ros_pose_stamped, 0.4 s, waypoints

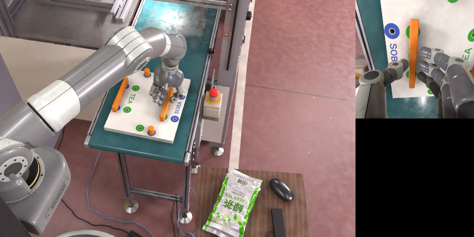R 710 -158 73, -1 9 -100, -9 99 9, 18, tips 0 -24 176, 30 17 178, 0 17 178, -30 17 178. Base. Camera -275 -526 1326, 57 19 -80, 32 -95 1
pose: {position: {x: 0.7099, y: -0.1585, z: 0.0733}, orientation: {x: 0.046, y: -0.998, z: -0.044, w: 0.003}}
gripper: {position: 0.0181}
thumb: {thumb_x: 0.0000, thumb_y: -0.0240, thumb_z: 0.1761}
index: {index_x: 0.0303, index_y: 0.0174, index_z: 0.1782}
middle: {middle_x: 0.0000, middle_y: 0.0174, middle_z: 0.1782}
ring: {ring_x: -0.0303, ring_y: 0.0174, ring_z: 0.1782}
base: {forward: 0.0000, left: 0.0000, turn_left: 0.000}

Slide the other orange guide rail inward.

pose: {position: {x: 0.7028, y: -0.0912, z: 0.0965}, orientation: {x: 0.046, y: -0.998, z: -0.044, w: 0.003}}
gripper: {position: 0.0399}
thumb: {thumb_x: 0.0000, thumb_y: -0.0330, thumb_z: 0.1761}
index: {index_x: 0.0303, index_y: 0.0300, index_z: 0.1782}
middle: {middle_x: 0.0000, middle_y: 0.0300, middle_z: 0.1782}
ring: {ring_x: -0.0303, ring_y: 0.0300, ring_z: 0.1782}
base: {forward: 0.0001, left: 0.0000, turn_left: 0.000}
